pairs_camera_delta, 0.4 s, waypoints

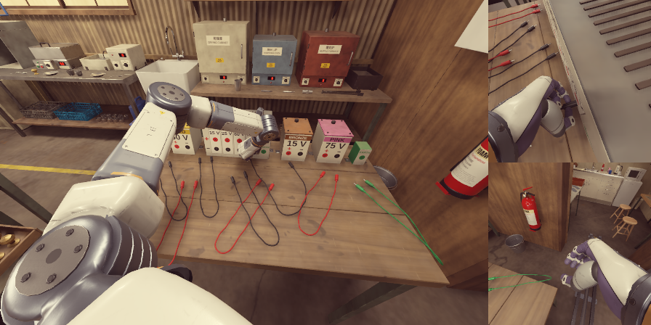R 522 115 242, 4 32 95, 100 6 -7, 22, tips 15 29 124, 21 65 126, 4 65 125, -12 66 122, -28 68 109. L 34 -37 818, 29 38 88, 95 -19 -23, 2, tips 14 -35 106, 18 -59 109, 6 -45 62, -10 -43 56, -22 -42 51. Base. Head 39 41. Camera 548, 0 -75 -66

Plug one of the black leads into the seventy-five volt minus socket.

R: position x=+0 y=+0 z=+0 grip=-1 thumb thumb_x=+0 thumb_y=+0 thumb_z=+0 index index_x=+0 index_y=+0 index_z=+0 middle middle_x=+0 middle_y=+0 middle_z=+0 ring ring_x=+0 ring_y=+0 ring_z=+0 little little_x=+0 little_y=+0 little_z=+0 | L: position x=-15 y=-5 z=-19 rotation rx=+0.1 ry=-2.0 rz=+0.4 grip=+11 thumb thumb_x=+2 thumb_y=+8 thumb_z=+0 index index_x=-1 index_y=-9 index_z=-1 middle middle_x=+0 middle_y=+1 middle_z=+7 ring ring_x=+0 ring_y=+2 ring_z=+6 little little_x=+0 little_y=+2 little_z=+5 | base forward=+0 left=+0 turn_left=+0.0
